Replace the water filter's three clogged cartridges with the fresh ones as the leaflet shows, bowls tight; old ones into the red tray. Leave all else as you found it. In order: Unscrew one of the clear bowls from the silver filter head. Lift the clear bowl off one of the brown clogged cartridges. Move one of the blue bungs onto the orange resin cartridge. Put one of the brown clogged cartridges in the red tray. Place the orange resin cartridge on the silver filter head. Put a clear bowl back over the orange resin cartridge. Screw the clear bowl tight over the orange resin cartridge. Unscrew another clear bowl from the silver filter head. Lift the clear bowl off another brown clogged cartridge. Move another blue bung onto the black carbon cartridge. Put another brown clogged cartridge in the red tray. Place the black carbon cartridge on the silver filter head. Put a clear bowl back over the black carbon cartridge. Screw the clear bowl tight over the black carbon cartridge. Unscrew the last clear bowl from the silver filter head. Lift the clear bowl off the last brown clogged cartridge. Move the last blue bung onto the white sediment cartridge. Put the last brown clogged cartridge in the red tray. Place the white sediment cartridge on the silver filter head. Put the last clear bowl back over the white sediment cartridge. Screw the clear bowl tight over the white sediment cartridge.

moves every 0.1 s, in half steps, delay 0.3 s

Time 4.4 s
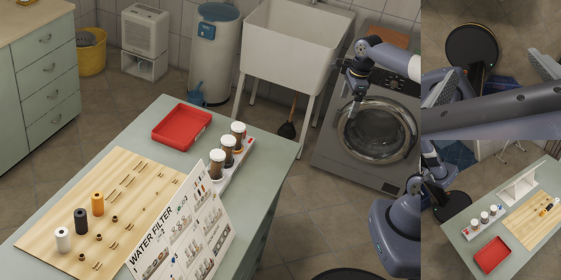C539 R643724576500600500500500600110e692650509

hold
R500494500
R500480500e500482500
R500464500e500464500
R500454500e500456500
R500450500e501458498
R500456500e501460498
R500462500e500460500
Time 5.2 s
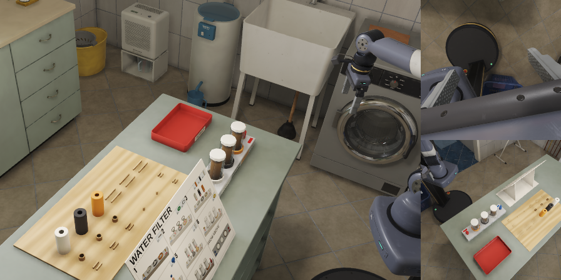C539 R643716576500600500500500600110e692644509

R500474500e499460502
R500488500
hold
hold
hold
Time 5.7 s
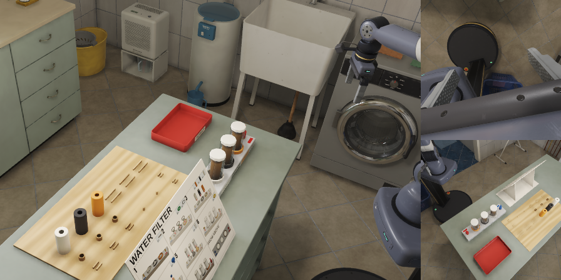C539 R643709576500600500500500600110e692634510

hold
B501501499
B503505497
B508512492
B514519486
B520527481
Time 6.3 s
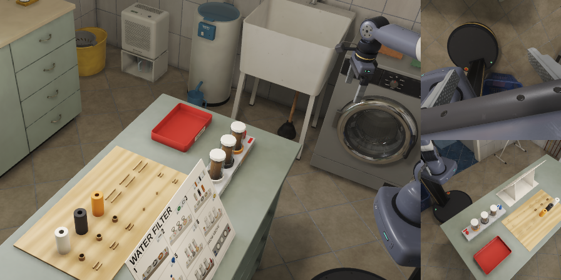C539 R643709576500600500500500600110e692634509

B525533477
B529539473
B533543470
B537548466
R497500497 B539551464
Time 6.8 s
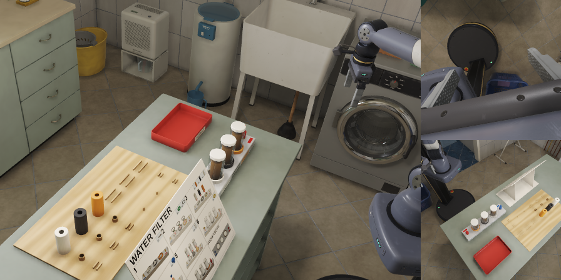C539 R638709567500600500507500600110e681634495

B541553461
B542554461
B542555461
B541554461
B541553462
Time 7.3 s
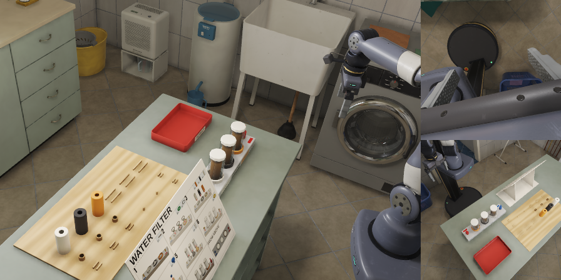C539 R626709550500600500520500598110e658634472

B540551464
B536547467
B532542469
B528538473
B523532478
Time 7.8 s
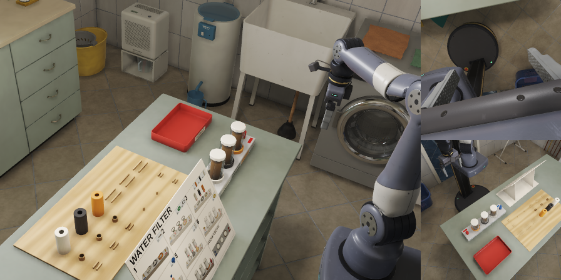C539 R610709534500600500534500594110e632634453

B519526482
B514518487
B508510492
hold
hold
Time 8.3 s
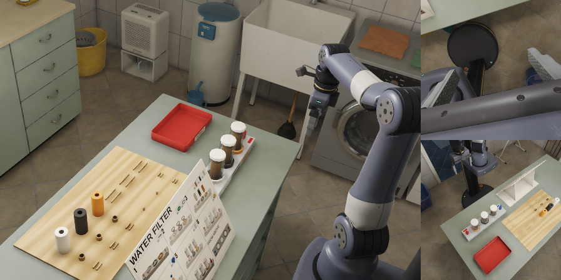C539 R599709525500600500542500591110e616634444

hold
hold
R497502497497502503500
R494506493491504505500
R492510488488506508500
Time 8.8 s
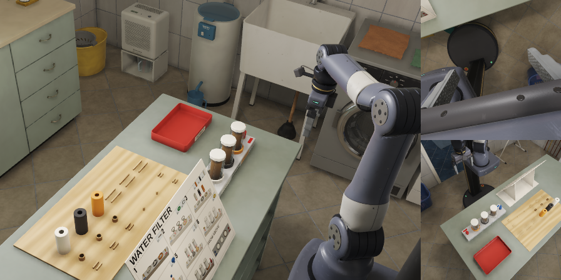C539 R599709525500600500543500591110e615634443

R490514484484506510500
R486518478476508513500
R484518477473512516500
R485518475473512516500
R483518475472510513500
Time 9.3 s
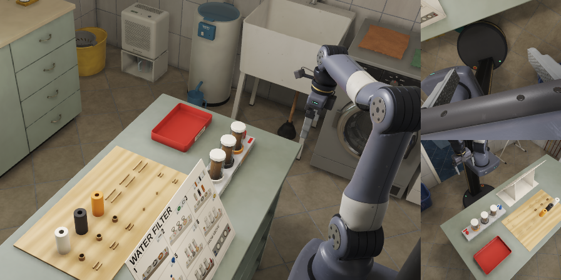C539 R597712521492599486547516587110e615635448

R483518475470510513500
R485518475469510514500
R485518475470510513500
R485516475470510513500
R483516475470510513500
